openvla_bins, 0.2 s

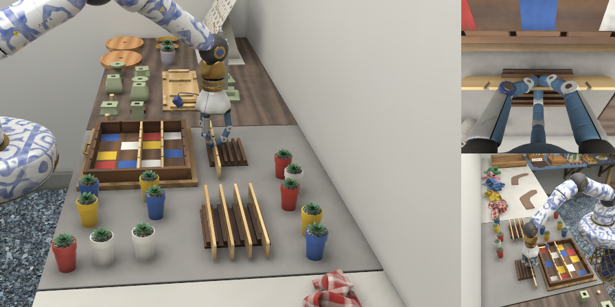R -49 -32 1429, -3 90 44, 39 -40 83, 6, tips 0 -8 147, 8 5 146, -12 8 148. Base. Camera 639, 2 -90 -44

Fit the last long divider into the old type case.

128 128 128 128 128 128 21 128 140 120 113 119 115 143 119 115 128 128 128
